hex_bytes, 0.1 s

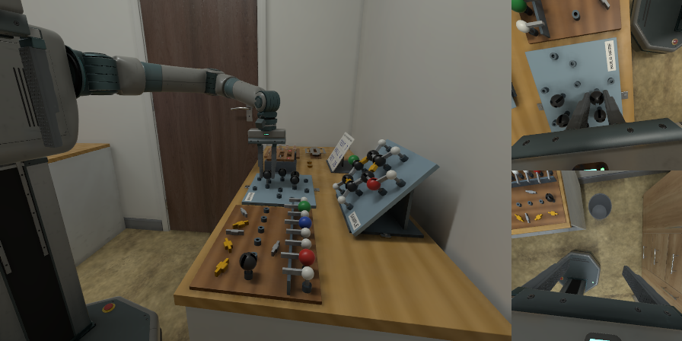R -300 49 261, 0 100 0, -42 0 -91, 128. L 38 280 864, 0 100 0, -99 0 16, 31. Base. Camera 337, -1 29 96, 100 2 0

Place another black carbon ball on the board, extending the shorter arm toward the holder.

8008008008008008000007F87FB81B800800800C85800800800
